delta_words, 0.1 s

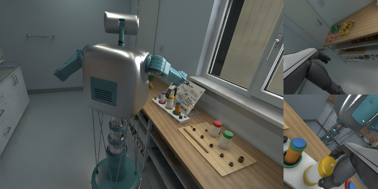R 327 589 1238, 0 100 0, -87 0 -49, 67, tips 15 6 125, 24 87 126, 7 88 126. L -449 460 1407, 0 100 0, -38 0 -92, 96, tips 15 12 123, 21 -106 124, 4 -106 125. Base. Camera 741, 4 43 90, 100 -8 0

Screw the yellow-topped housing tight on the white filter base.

R down 1 tipaway 0 open 1t500500500i500500500m500500500 L right 0 B500500500
